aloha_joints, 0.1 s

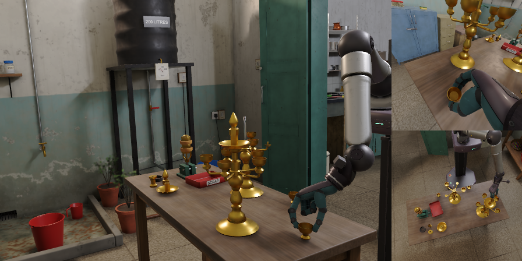R joints -29 70 10 83 84 -44 -1, 606 261 42, 36 26 -90, 58 -81 0, 34, tips 15 22 124, 24 71 125, 7 71 125, -10 41 57, -22 41 52. Torso joints 736. Base. Camera 1190 1016 462, -34 -93 -15, -94 35 -5
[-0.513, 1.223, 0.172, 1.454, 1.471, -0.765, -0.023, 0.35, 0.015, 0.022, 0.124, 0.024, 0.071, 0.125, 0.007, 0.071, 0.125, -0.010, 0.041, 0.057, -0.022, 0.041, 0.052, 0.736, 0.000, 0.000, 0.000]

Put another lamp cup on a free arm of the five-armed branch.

[-0.492, 1.093, 0.187, 1.535, 1.572, -0.799, -0.085, 0.20, 0.016, 0.033, 0.122, 0.023, 0.065, 0.124, 0.007, 0.066, 0.124, -0.010, 0.041, 0.057, -0.021, 0.042, 0.051, 0.736, 0.000, 0.000, 0.000]
